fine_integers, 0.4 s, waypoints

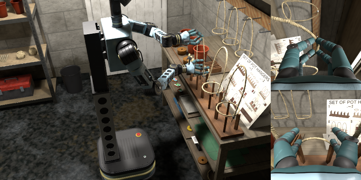R 612 -5 908, 100 0 -5, 0 -100 0, 84, tips 18 -50 131, 19 50 131, -19 50 131, -19 -50 131. L 570 1 1138, 100 0 1, -1 0 100, 0, tips 19 7 129, 19 -10 130, -19 -10 130, -19 7 130. Base. Camera -102 -1537 1931, 12 80 -59, 98 -19 -7
61174,-510,90803,-22696,-53,-21690,8409,1824,-5040,13095,1857,4989,13135,-1857,5010,13102,-1857,-4996,13103,57046,109,113767,12047,12040,12092,31,1880,664,12929,1857,-987,12957,-1857,-1033,12973,-1857,688,13004,0,0,0

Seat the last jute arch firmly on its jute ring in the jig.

61254,-560,90138,-22741,5,-21636,8429,1828,-5004,13127,1857,5015,13132,-1857,4930,13162,-1857,-5198,13199,56163,62,113640,12088,12044,12072,0,1818,-943,12030,1857,1515,11543,-1857,1414,11510,-1857,-2206,11007,19,11,1
